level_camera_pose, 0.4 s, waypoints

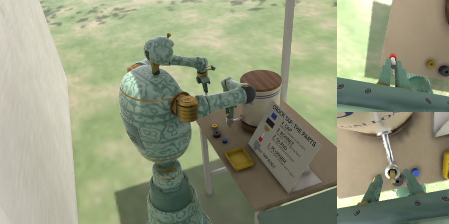R 216 1202 1657, 0 100 0, 29 0 -96, 48. L 97 1168 1905, 9 100 3, 29 0 -96, 11. Base. Camera 1341, -7 56 82, 99 13 0
R554801664500600500529500404048 L524792726509600503529500404011 B500500500

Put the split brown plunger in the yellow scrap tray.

R554801664500600500529500404009 L524792726509600503529500404000
